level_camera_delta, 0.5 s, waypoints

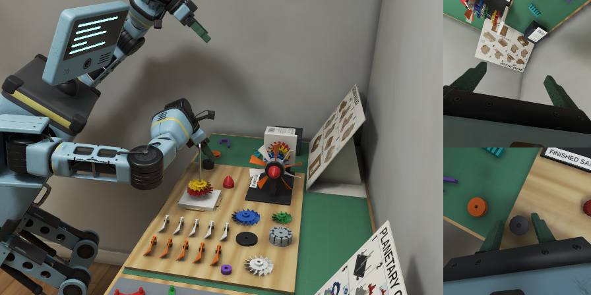R -35 643 1441, 48 85 23, 42 1 -91, 54. L -51 236 1483, 70 71 8, -11 0 99, 110. Base. Camera 1503, 1 39 92, 100 -2 0

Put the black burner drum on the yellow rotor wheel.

R500524500500500500500 B500500500
